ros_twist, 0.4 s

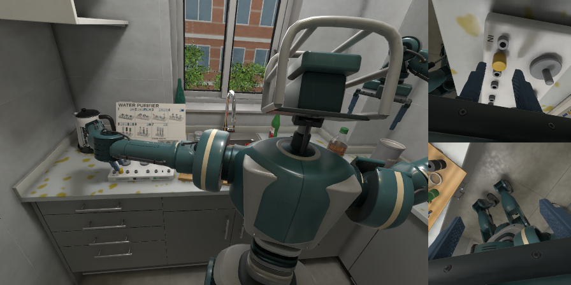R 281 -249 459, 0 0 -100, -47 -88 0, 110. L 234 705 79, 10 -29 -95, 96 28 2, 39. Base. Camera -428 116 686, 85 17 -50, 24 -97 7

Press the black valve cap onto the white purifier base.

right_twist: {linear: {x: 0.000, y: 0.000, z: 0.000}, angular: {x: 0.00, y: 0.00, z: 0.00}}
right_gripper: {position: 0.110}
left_twist: {linear: {x: 0.085, y: -0.133, z: 0.047}, angular: {x: 0.22, y: -0.31, z: -0.51}}
left_gripper: {position: 0.039}
cmd_vel: {linear: {x: 0.000, y: 0.000}, angular: {z: 0.000}}
